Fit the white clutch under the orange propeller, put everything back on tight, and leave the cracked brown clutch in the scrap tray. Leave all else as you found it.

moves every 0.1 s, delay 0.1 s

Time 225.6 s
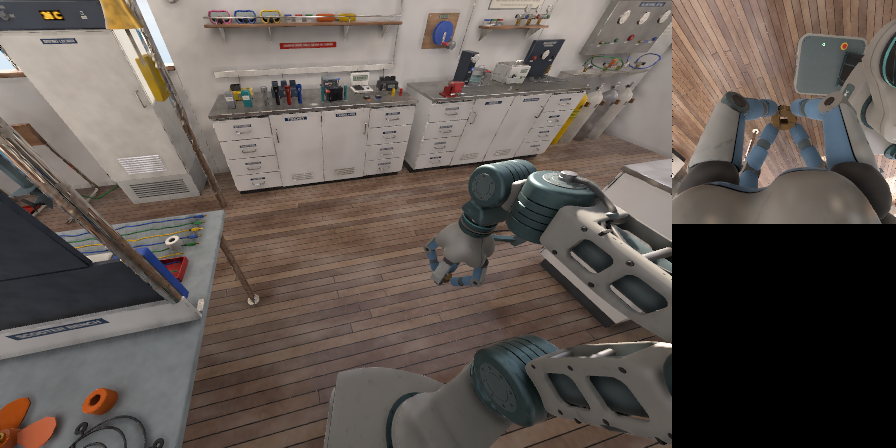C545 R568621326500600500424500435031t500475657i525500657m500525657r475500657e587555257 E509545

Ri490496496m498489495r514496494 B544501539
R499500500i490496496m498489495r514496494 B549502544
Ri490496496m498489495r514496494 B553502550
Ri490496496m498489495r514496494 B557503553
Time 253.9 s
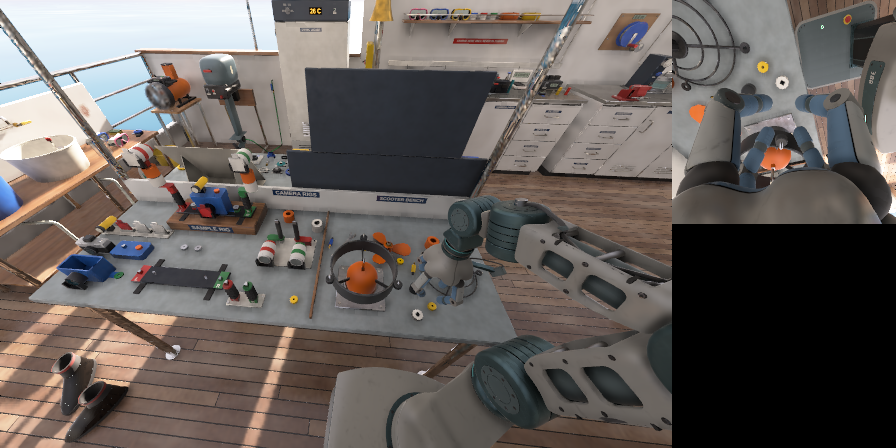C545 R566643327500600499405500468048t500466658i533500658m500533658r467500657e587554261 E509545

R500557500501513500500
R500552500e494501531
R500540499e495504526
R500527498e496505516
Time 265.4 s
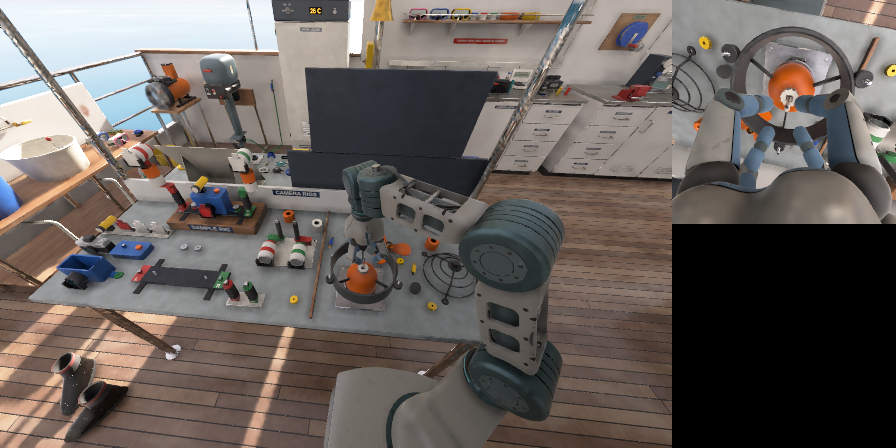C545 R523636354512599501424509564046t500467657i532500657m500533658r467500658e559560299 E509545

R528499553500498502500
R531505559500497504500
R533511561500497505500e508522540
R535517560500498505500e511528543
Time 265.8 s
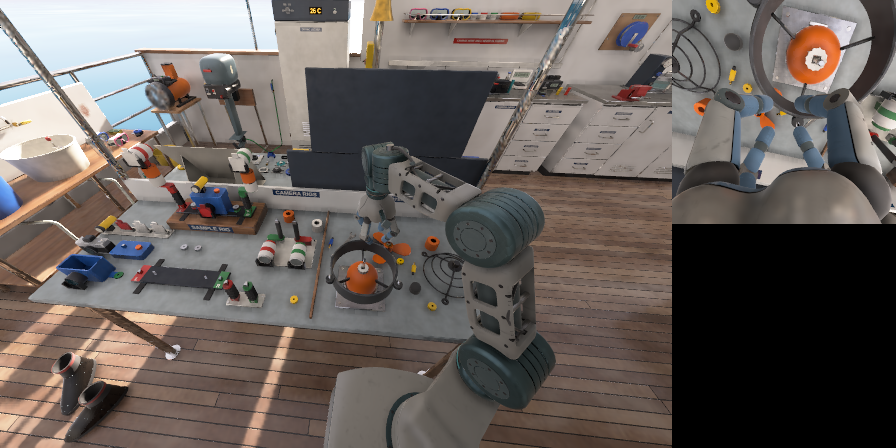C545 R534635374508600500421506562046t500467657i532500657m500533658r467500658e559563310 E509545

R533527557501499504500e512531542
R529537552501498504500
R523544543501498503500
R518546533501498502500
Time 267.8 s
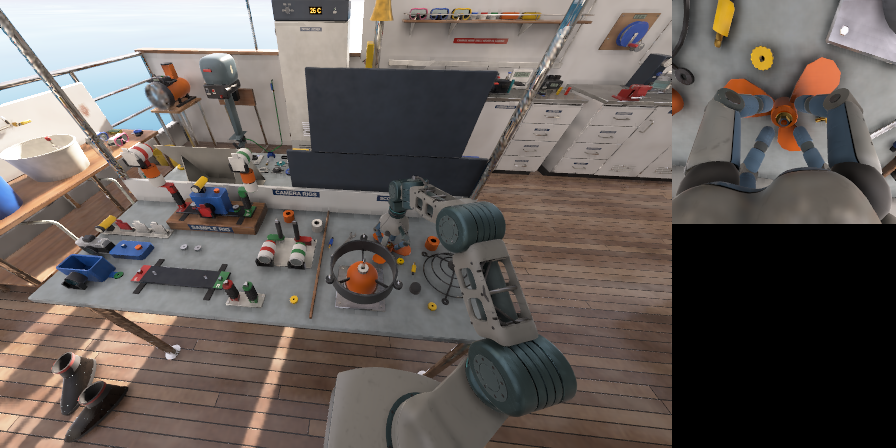C545 R554677397500600500418500557046t500467657i532500657m500533658r467500658e569586331 E509545

hold
hold
Rt500505500i494500500m500494500r506500500
Rt500512500i488500500m500488500r512500500
Rt500512500i488500500m500488500r512500500
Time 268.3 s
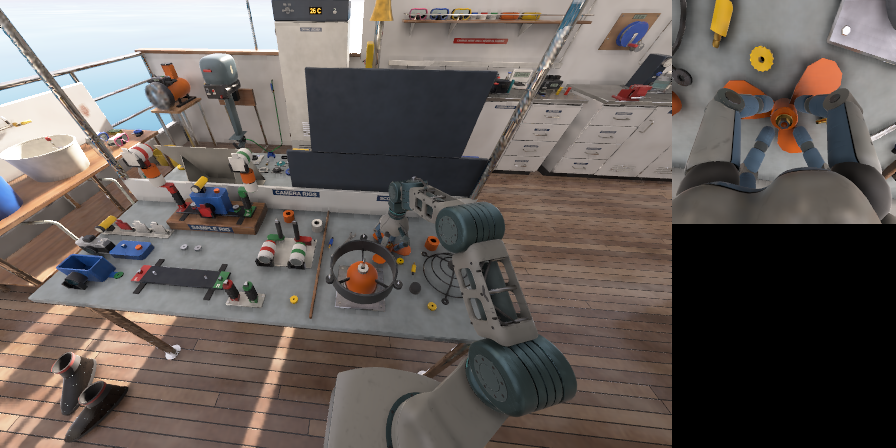C545 R554678397500600500418500557044t500468657i531500657m500532658r468500658e569586331 E509545

Rt500502499i497500499m500496499r504500499
Rt500504497i492500495m500491495r508500495
Rt500508495i485500492m500484492r515500492
Rt500507497i488500494m500488494r512500494
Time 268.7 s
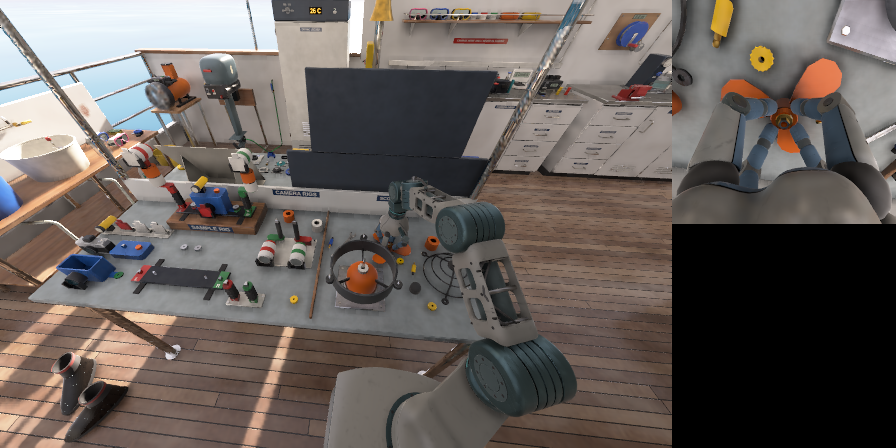C545 R554678397500600500418500557032t500475657i526500658m500525658r475500658e569586331 E509545

Rr511500495
Ri489500495
hold
hold
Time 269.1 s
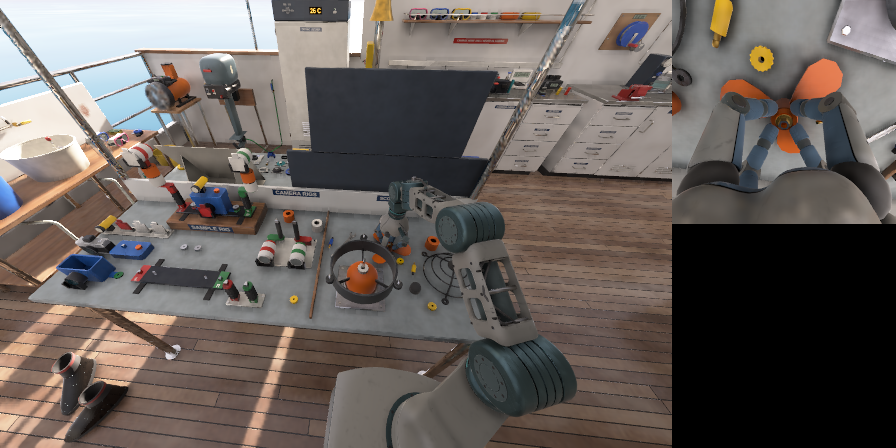C545 R554678397500600500418500557030t500475657i525500657m500525657r475500657e569586331 E509545

R500492500
R500484500
R500479500
R500478500i488500495m500488495r512500495
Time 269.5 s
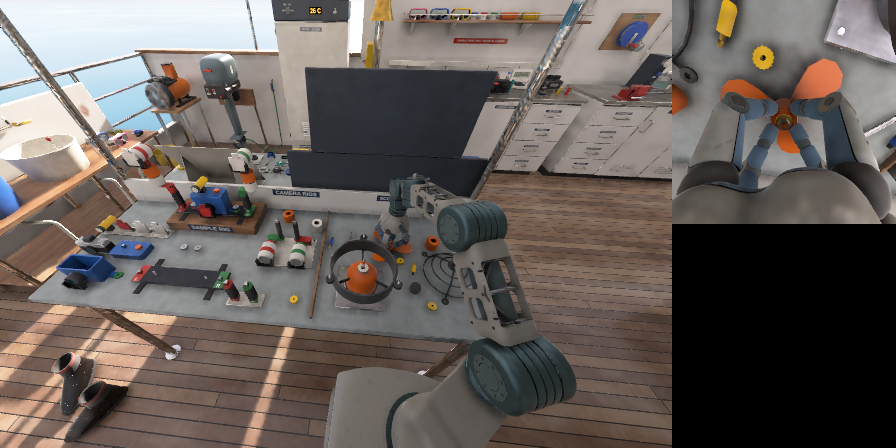C545 R554673397500600500418500557030t500475657i525500657m500525657r475500657e569585330 E509545

R500473500t500508497i486500494m500486494r514500494
R500468500t500509496i484500493m500484493r515500493
R500463500500499500500i483500492m500483492r516500492
R500460499500497500500
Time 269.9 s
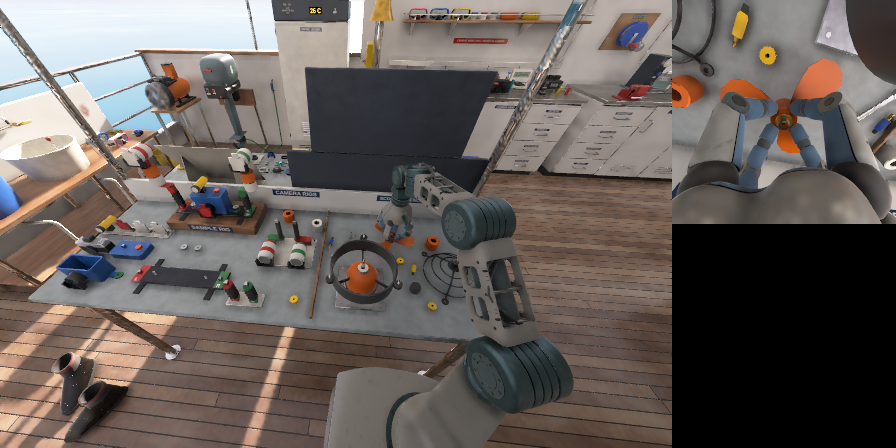C545 R554661397500600500418500557030t500476657i525500657m500525657r476500657e569580328 E509545

R499457497500493500500t500509496e500489495
R497456496500488500500e500491493
R494458492499485500500
R491461488499483499500
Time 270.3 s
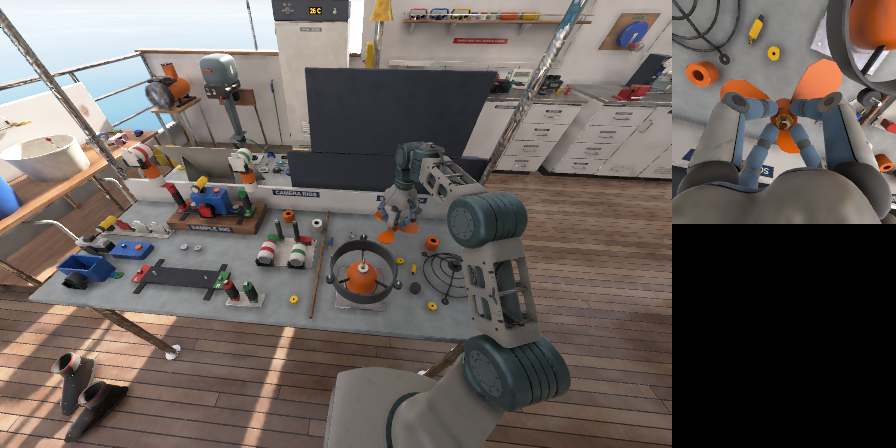C545 R553643396500600501411499546030t500476656i525500657m500525657r476500657e569575325 E509545

R488469483500482499500
R484477479500481500500
R482486473499480500500
R478493469499479500500
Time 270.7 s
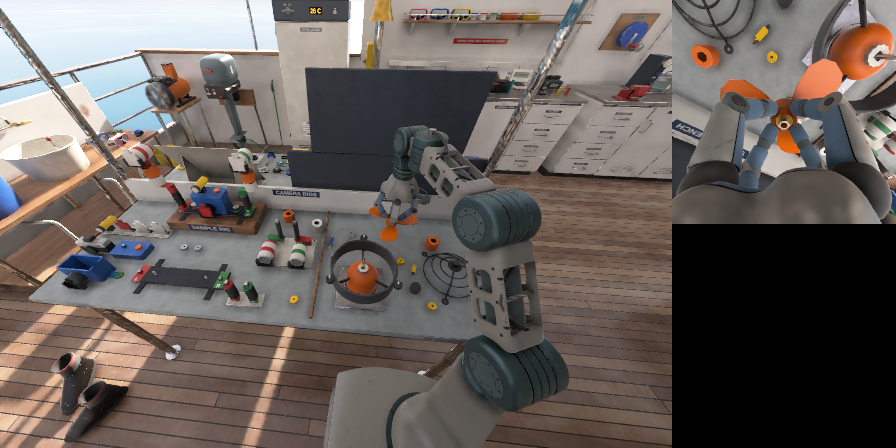C545 R548631388500600501402500521030t500476656i525500657m500525657r476500657e568569319 E509545

R475499466500478500500
R475502464500478500500
R475505465500479500500
R475505466499479500500
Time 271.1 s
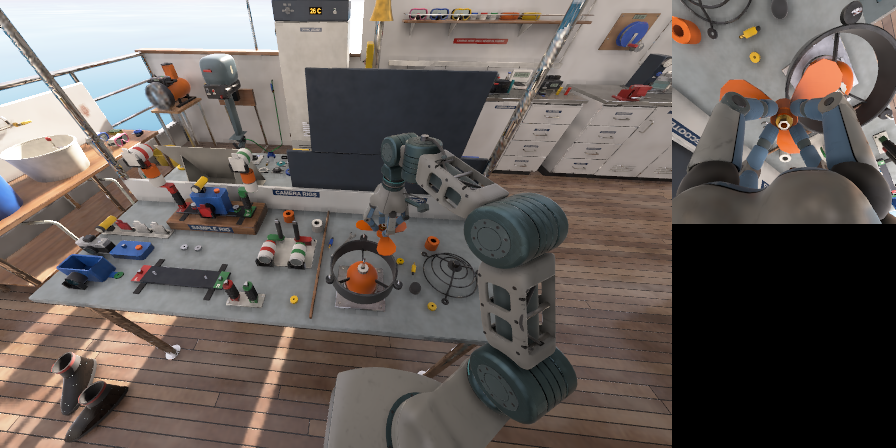C545 R537631373500600501401500489030t500476656i525500657m500525657r476500657e567564308 E509545

R476503467499478500500
R478501469499478500500
R481498474500480500500
R485496479500482500500
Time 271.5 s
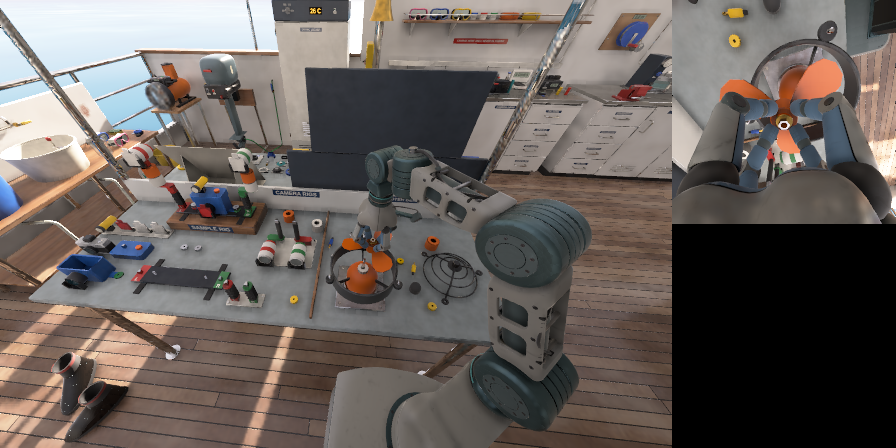C545 R527632360501600500409501458030t500476656i525500657m500525657r476500657e566561300 E509545

R489496484499483500500e500500491
R492497488499484500500
R495501493499485501500
R497504497500488501500
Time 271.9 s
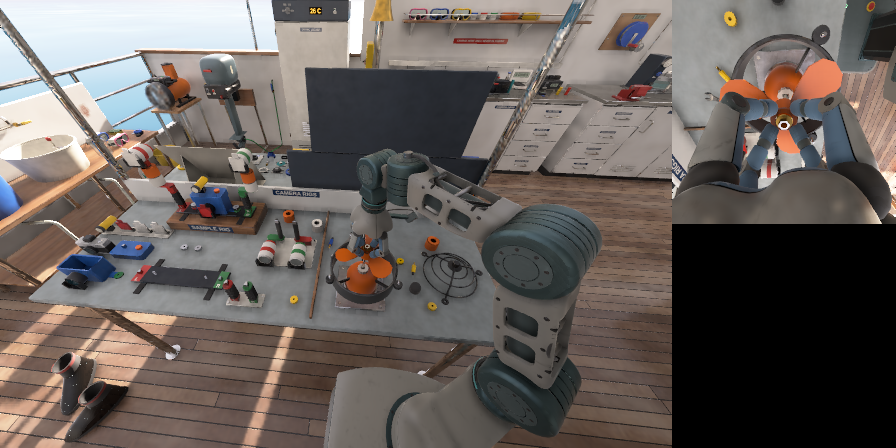C545 R523631353500600500422501437030t500476656i525500657m500525657r476500657e565560295 E509545

R499504499500493500500
hold
hold
hold
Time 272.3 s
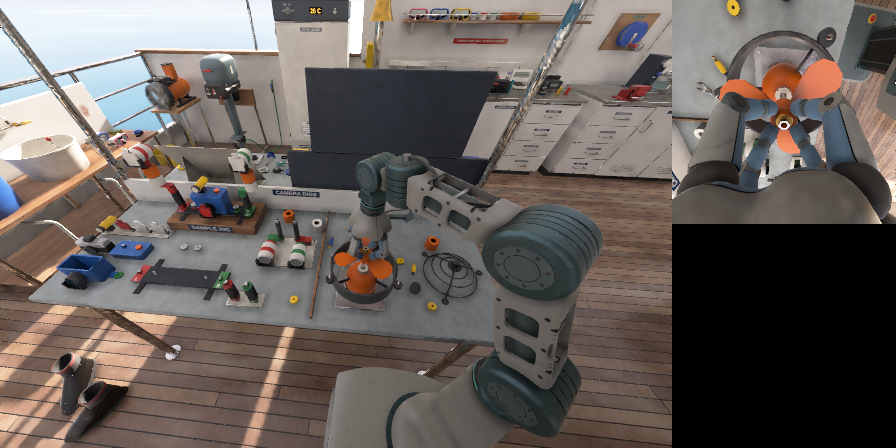C545 R522632353500600500428500430030t500476656i525500657m500525657r476500657e566560295 E509545

R500502501
R500504501
R500507501
R500508500
R500509500
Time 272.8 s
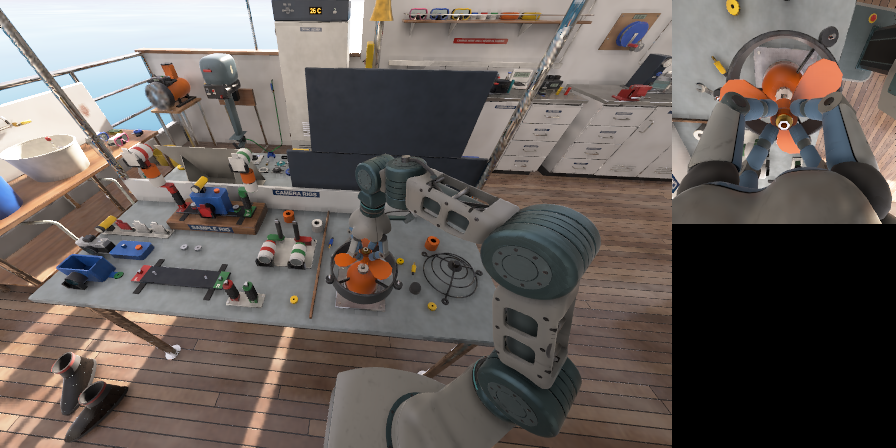C545 R522634353500600500428500430030t500476656i525500657m500525657r476500657e565560295 E509545

R500510500
R501511500
R501511500
R500510500
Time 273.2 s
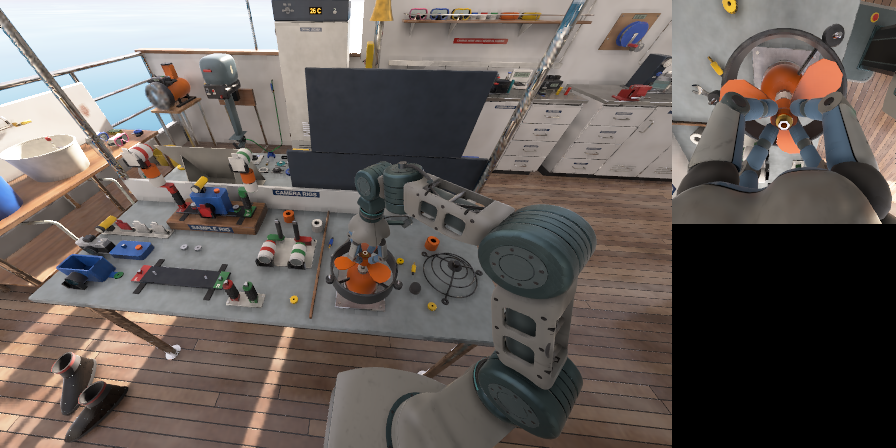C545 R523639353500600500428500430030t500476656i525500657m500525657r476500657e565561296 E509545

R500508500
R500507500
R500506500
R500505500i483499492m501483492r516499493
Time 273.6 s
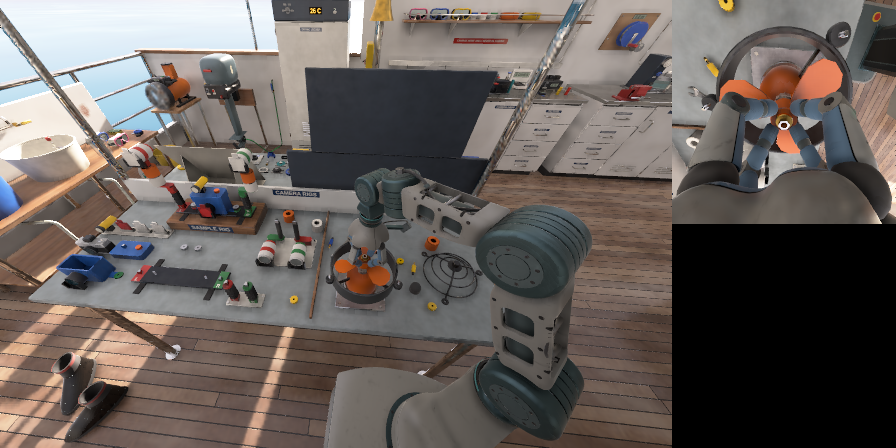C545 R523643353500600500428500430030t500476656i525500657m500525657r476500657e564561296 E509545

R500504500
R500504500i483499492m501483492r516499493
R500504500i483499492m501483492r516499493
Ri483499492m501483492r516499493
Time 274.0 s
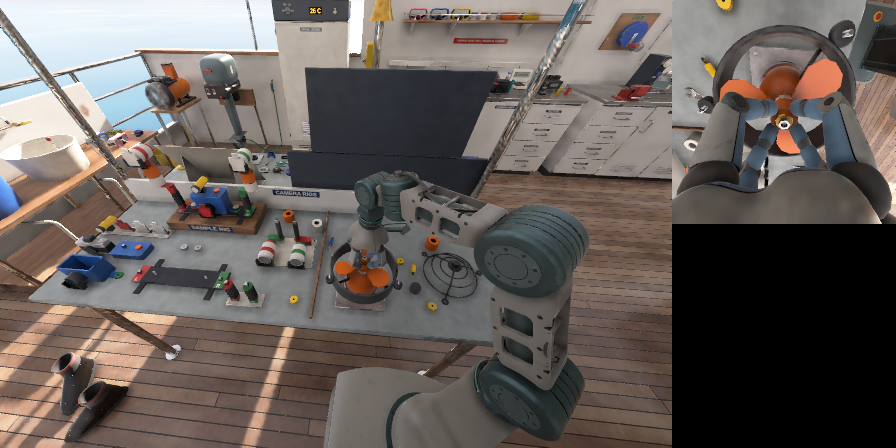C545 R523645353500600500428500430030t500476656i525500657m500525657r476500657e564561297 E509545

Ri483499492m501483491r516499492
Ri483499492m501483491r516499492
Ri483499492m501483492r516499493
Ri483499492m501483492r516499493
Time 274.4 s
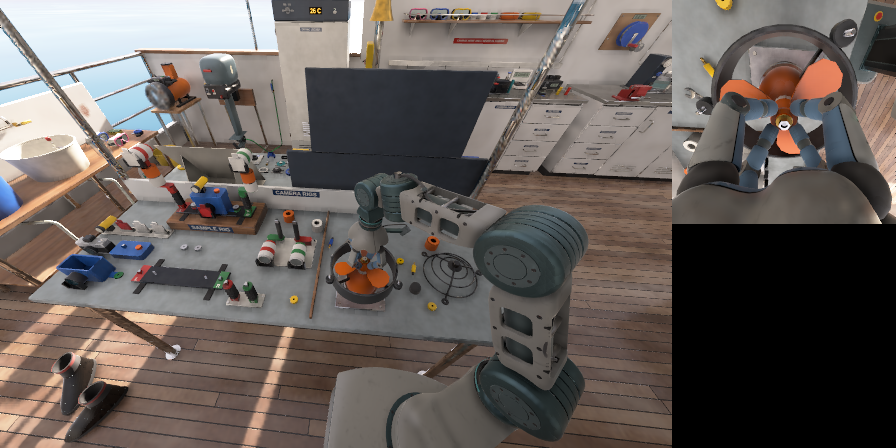C545 R523645353500600500428500430030t500476656i525500657m500524657r476500657e564562297 E509545

R500501500i483499492m501483492r516499493
R500503500i483499492m501483492r516499493
Ri483499492m501483492r516499493
Ri483499492m501483492r516499493
Ri483499492m502483492r516499492
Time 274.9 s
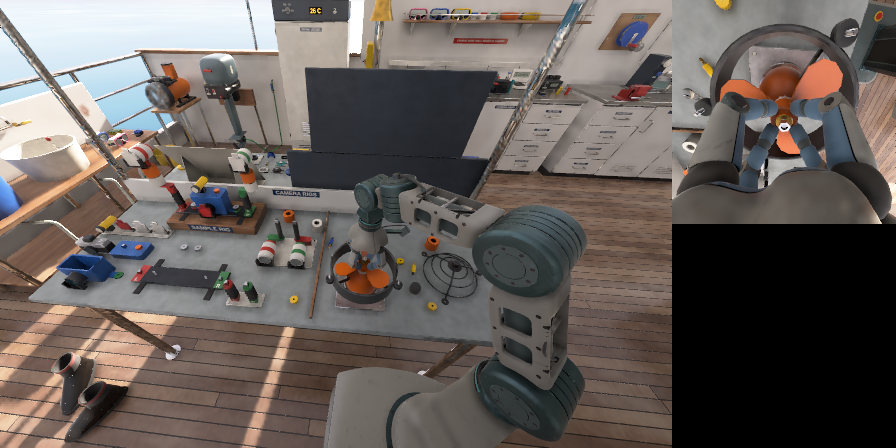C545 R523646353500600500428500430030t500476656i525500657m500524657r476500657e564562297 E509545

Ri483499492m502483492r516499492
R500500500t500507497i487499494m501487494r512499494
Rt500502499i496500498m500496498r504500498
Rt500499500i501500500m500501500r499500500
Rt500497500i503500500m500503500r497500500
Rt500497500i503500500m500503500r497500500
hold
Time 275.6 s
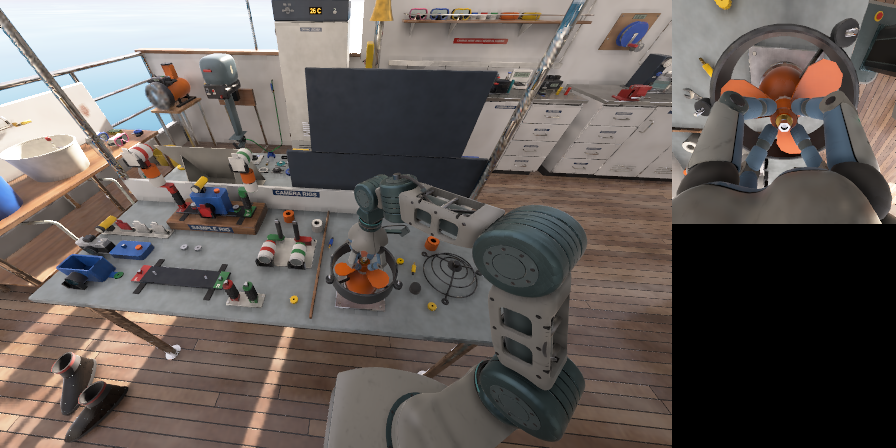C545 R523646353500600500428500430036t500472657i528500657m500527657r473500657e564562297 E509545

Rt500498500i502500500m500502500r497500500
Ri502500500m500502500
Rt500498500
Rt500498501r499500501
R500499500i501500501m500501501
R500494500
R500488500m500501500
R500479500
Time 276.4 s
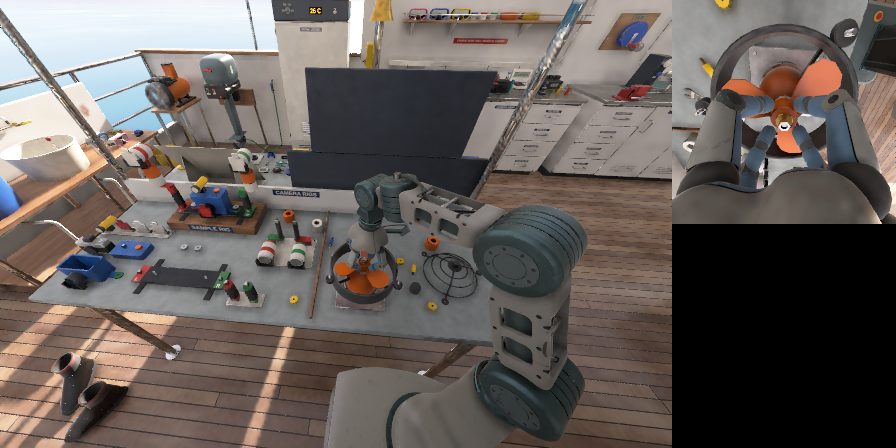C545 R523645353500600500428500430043t500469658i531500658m500531658r469500658e564561297 E509545

R500473500
R500480500
hold
hold
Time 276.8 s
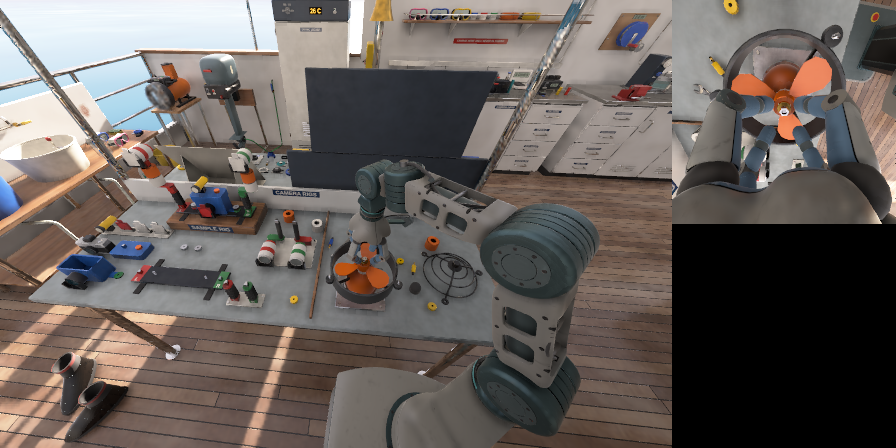C545 R522636353500600500428500430043t500469658i531500658m500531657r469500658e565560296 E509545

hold
R500500499500490500500t500506500i493500500m500495501r507500500
R500499499500478500500t500512500i487500500m500489501r513500500
R500499499500467500500t500513500i487500500m500488500r513500500
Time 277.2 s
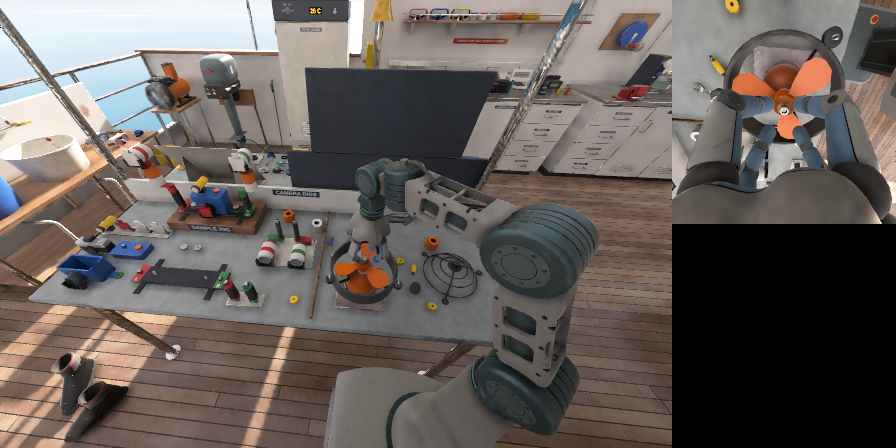C545 R522636353500600500432500427041t500470658i530500658m500530657r471500658e565560296 E509545

R500499499500459500500t500512499i488500499m500486499r512500499e500502499
R500499500500456500500t500503499i495500498m500494498r505500498
R500498499500458500500t500504498i493500497m500493497r507500497
R499499500500466500500t500501500i498500500m500499500r501500500
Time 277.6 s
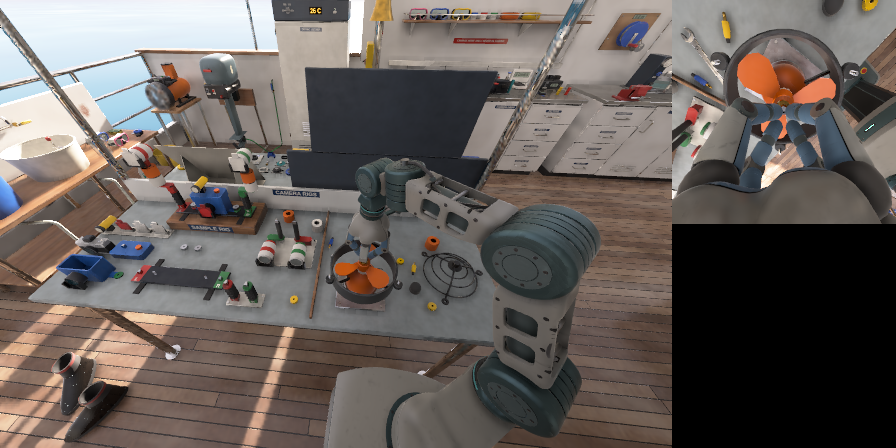C545 R523636353500600500481500402013t500484657i515500657m500516657r485500657e565560296 E509545

R499500500500476500500t500504499i495500498m500495498r505500498
R500499500500488500500
R500499500500496500500t500501501i501500501m500499501r500500501
Rt500501500i499500500m500499500r501500500
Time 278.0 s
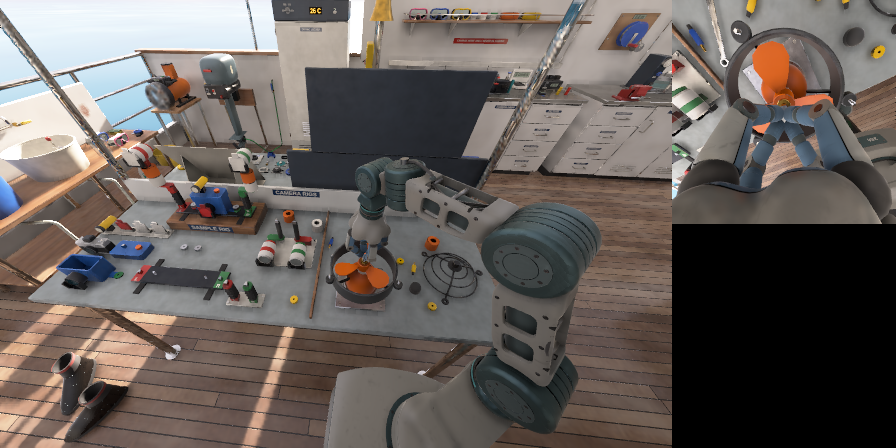C545 R522635352500600500518500402007t500487656i512500656m500513656r488500656e565559296 E509545

R500500500i498500499m500498499
Rt500501500i499500500m500499500r501500500
Rt500503499i496500498m500496498r504500498
Rt500502499i498500499m500497499r502500499
Rt500501500i499500500m500499500r501500500
R500501500t500502499i498500499m500498499r502500499
R500506500t500502499
R500512500t500499500i501500501m500500501r499500501
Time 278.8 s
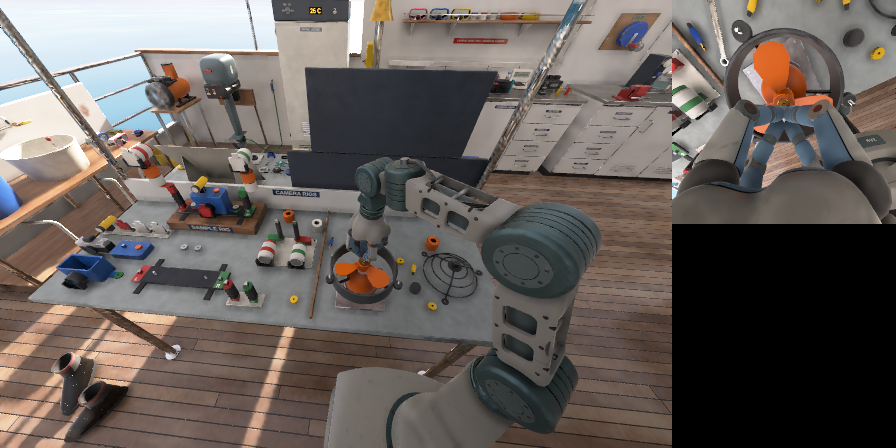C545 R522636353500600500518500402006t500488657i512500656m500513656r488500656e565559296 E509545

R500514500t500499501
R500513500500504500500
R500508500500525500500
R500504499500547500500
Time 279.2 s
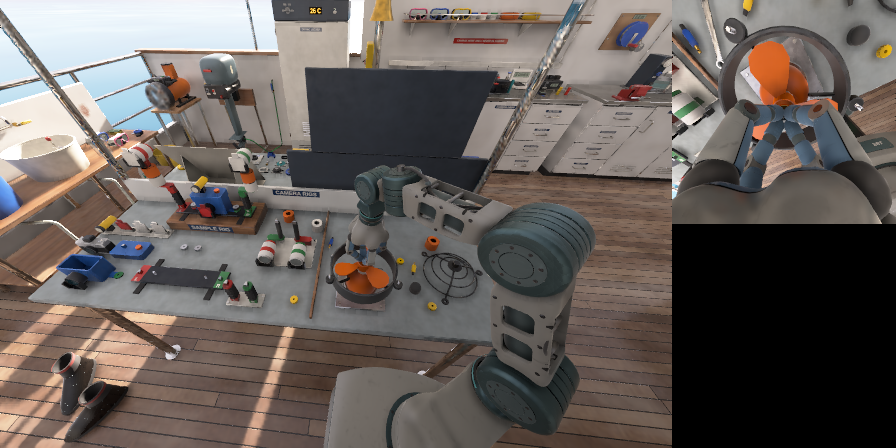C545 R522641353500600500512500401008t500487658i513500657m500513658r487500657e565560296 E509545

R500504499500559500500e500503498
R500504499500561500500e499505498
R500503499499561500500
R500504499499561500500
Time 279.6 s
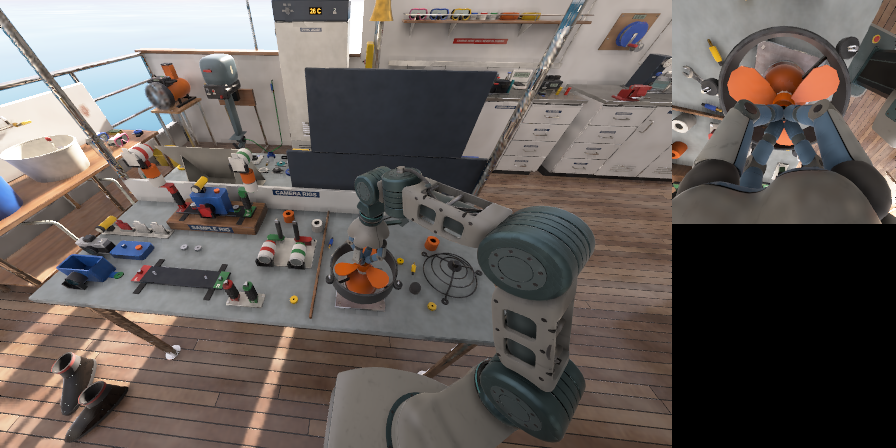C545 R522641353500600501434501425008t500486658i513500657m500513658r487500658e565561296 E509545

R500504499499562500500t500502499
R500503499499562501500
R500503499499561501500
R500503499500561500500t500503499m500499499e499504499
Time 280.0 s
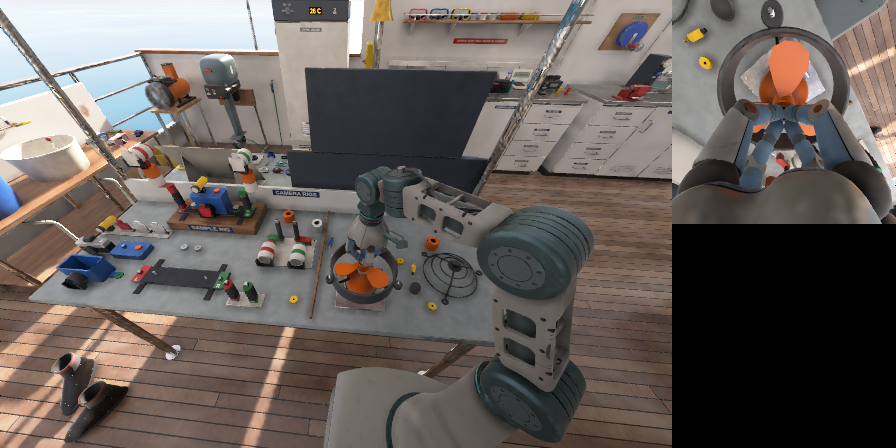C545 R522641353499600500400499504009t500486658i513500657m500514658r486500658e565561296 E509545

R499503499499562500500
R499503499499562500500
R499503499499561500500m500498499r502500499
R499502499500561500500t500503499
